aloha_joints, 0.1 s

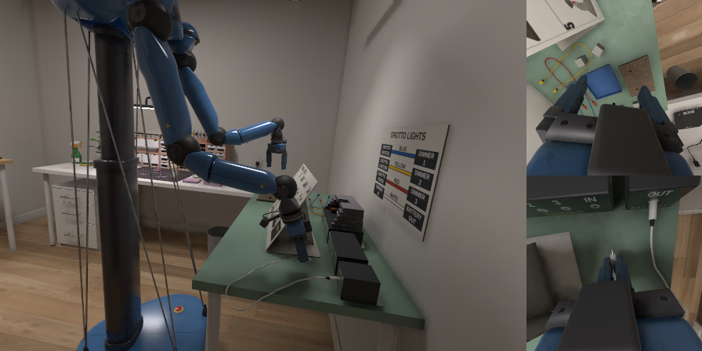R joints 16 11 71 3 -62 -9, 556 -339 50, 35 -4 -94, -14 -99 0, 11. L joints 9 21 90 1 -108 -149, 563 290 224, 6 0 -100, -65 76 -4, 94. Torso joints 845. Base. Camera 329 -978 422, 13 97 -20, 99 -11 8
[0.160, 0.372, 1.576, 0.015, -1.891, -2.592, 1.00, 0.277, 0.186, 1.247, 0.060, -1.078, -0.159, 0.11, 0.845, 0.000, 0.000, 0.000]

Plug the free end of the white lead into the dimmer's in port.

[0.160, 0.373, 1.575, 0.015, -1.891, -2.592, 1.00, 0.254, 0.268, 1.135, 0.014, -1.043, -0.027, 0.00, 0.845, 0.000, 0.000, 0.000]
